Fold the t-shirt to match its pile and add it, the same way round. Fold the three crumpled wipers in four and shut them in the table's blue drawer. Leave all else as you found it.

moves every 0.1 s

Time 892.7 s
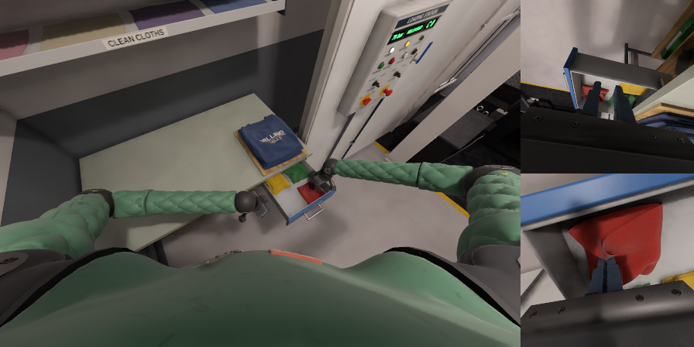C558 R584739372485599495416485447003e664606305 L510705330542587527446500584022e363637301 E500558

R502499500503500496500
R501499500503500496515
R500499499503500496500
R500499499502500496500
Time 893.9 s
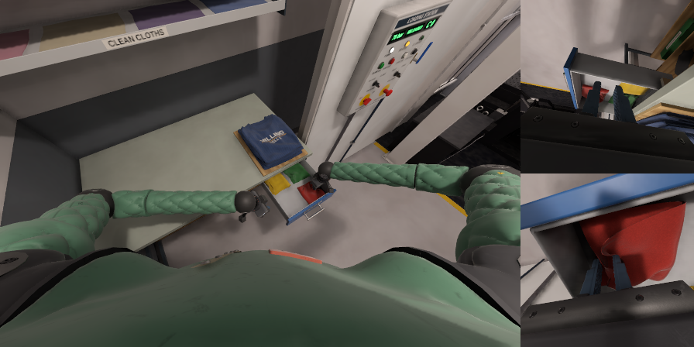C558 R588739373504600506415507447020e663607306 L510705330542587527446500584022e364637301 E500558

R505498502503500496500
R504498501503500496500e496500506
R504498500502500496500
R502497500502500497500
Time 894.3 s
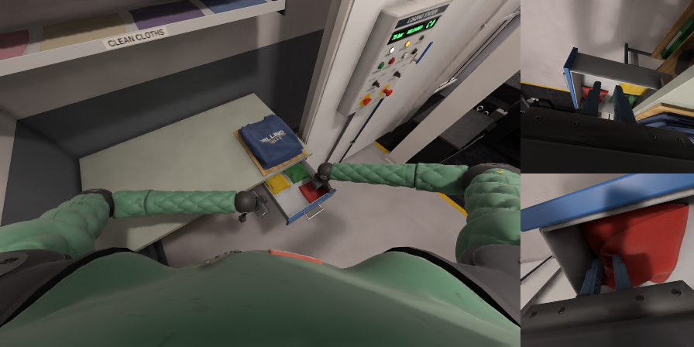C558 R590739374509599510416512447020e663606307 L510704330542587527446500584022e363637301 E500558

R501494499
R500491498
R499486498499500500500
R499482498
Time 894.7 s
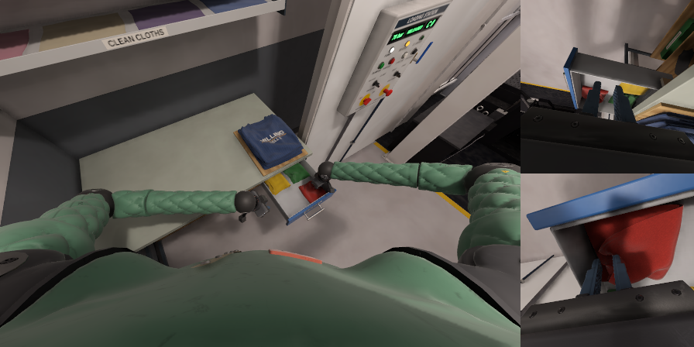C558 R590735374509599510416513447020e664605306 L510704330542587527446500584022e363637301 E500558

R499481498500500501500
R499481497500500501500
R498482497499500501500
R496483496499500502500
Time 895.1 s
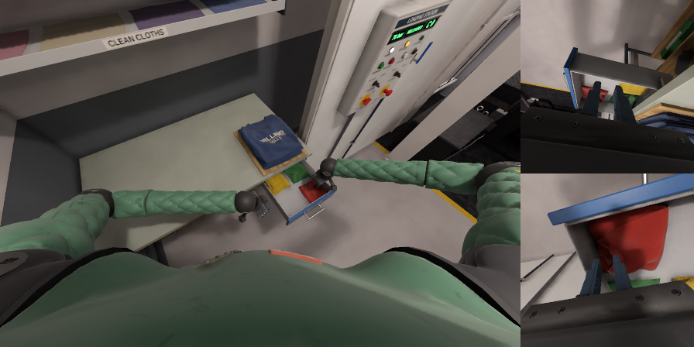C558 R589728373508599509416511447020e667601305 L510704330542587527446500584022e363637301 E500558

R495484495499501502500
R493483494498501502500
R491483493498501502500
R490484493499501502500e501494503
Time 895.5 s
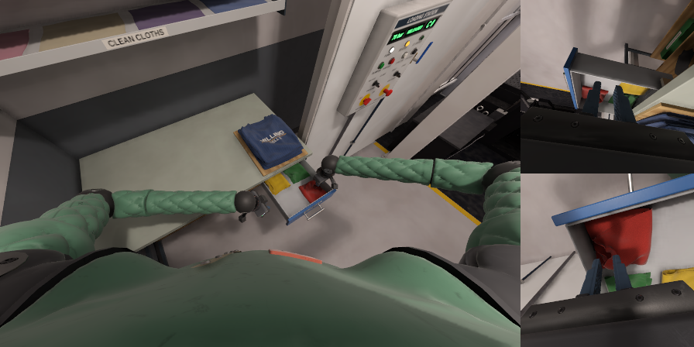C558 R587721371505600507415508448020e669598303 L510704330542587527446500584022e363637301 E500558

R491486493499501502500
R493487494498501502500
R494491494498501502500
R496493496499501502500
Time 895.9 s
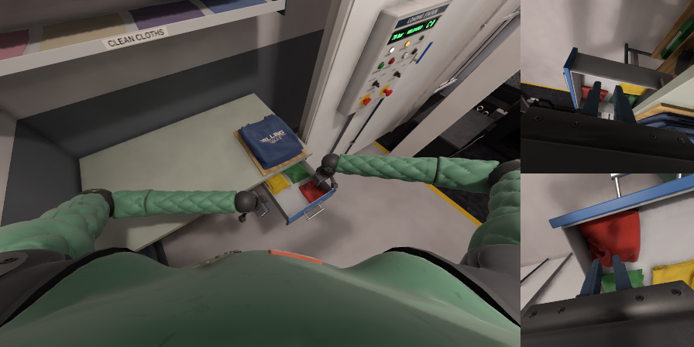C558 R584718369502600505414505449020e671596303 L510704330542587527446500584022e363637301 E500558

hold
hold
hold
hold
R498499499500496500497
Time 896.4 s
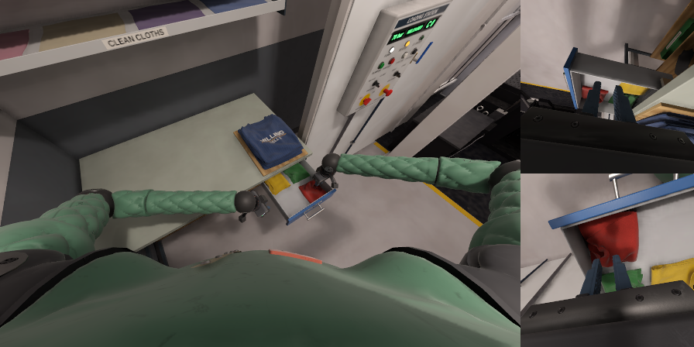C558 R584717368501600505414503449020e671596303 L510704330542587527446500584022e363637301 E500558

R498500500500492500497
R498501500500488500500
R497502500499486500497
R497503500499485500500
